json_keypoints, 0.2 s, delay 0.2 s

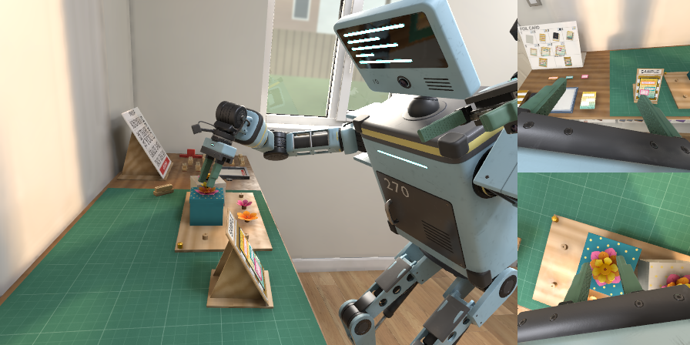R 631 -255 131, 36 13 -93, 32 -95 -1, 39. L 405 307 387, 89 -10 -45, -25 -92 -30, 110. Base. Camera 797 608 430, -34 -89 -29, -94 33 7
{"right": {"points": [588.7, -270.3, 242.4, 621.9, -226.9, 131.6, 640.8, -282.8, 131.1]}, "left": {"points": [298.1, 318.6, 440.6, 388.4, 247.1, 367.4, 421.1, 366.8, 406.3]}, "base": [0.0, 0.0, 0.000]}

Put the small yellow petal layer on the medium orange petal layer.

{"right": {"points": [589.0, -271.2, 232.0, 622.6, -228.3, 121.2, 641.1, -283.0, 120.7]}}
